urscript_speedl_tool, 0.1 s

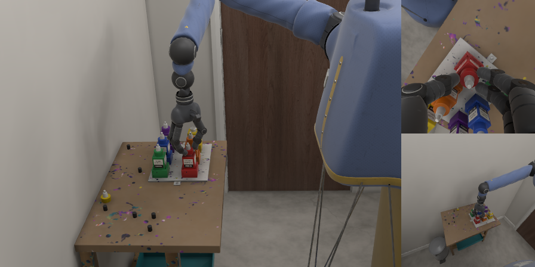R -95 823 1484, 0 100 0, -86 0 -51, 28, tips 0 -26 176, 15 24 178, -15 24 178. Base. Camera 946, -3 46 89, 100 6 0

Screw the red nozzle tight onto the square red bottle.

speedl(in_tool([0.000, 0.000, 0.000, -0.01, 0.01, -1.39]), a=5)
rq_move(201)
set_thumb([0.000, 0.000, 0.000])
set_index([0.000, 0.012, 0.001])
set_middle([0.000, 0.000, 0.000])
set_base([0.000, 0.000, 0.00])
